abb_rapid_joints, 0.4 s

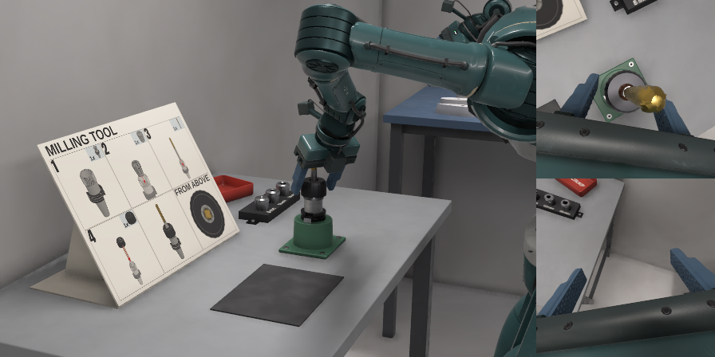R joints -27 50 69 131 -101 89 -27, 334 -478 294, 74 3 -67, 34 -88 34, 110. L joints 106 26 -123 116 -118 42 62, 450 23 128, 38 -33 -86, -68 -73 -1, 67. Torso joints 469. Base. Camera -41 1544 599, 35 -90 -28, -93 -36 0
T_ROB_R: MoveAbsJ [-27.0,49.6,69.0,130.7,-101.4,89.1,-26.5], vmax, fine, tool0;
T_ROB_R: g_MoveTo 110.0;
T_ROB_L: MoveAbsJ [106.3,26.1,-123.2,115.8,-118.0,42.1,61.5], vmax, fine, tool0;
T_ROB_L: g_MoveTo 67.5;
Set_torso [469.1];
Set_base [0.0,0.0,0.0];

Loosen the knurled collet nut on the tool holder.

T_ROB_R: MoveAbsJ [-27.0,49.5,68.9,130.8,-101.6,89.0,-26.6], vmax, fine, tool0;
T_ROB_L: MoveAbsJ [106.1,29.4,-124.4,108.3,-86.2,31.2,3.3], vmax, fine, tool0;
Set_torso [470.4];
Set_base [0.0,-0.1,0.0];
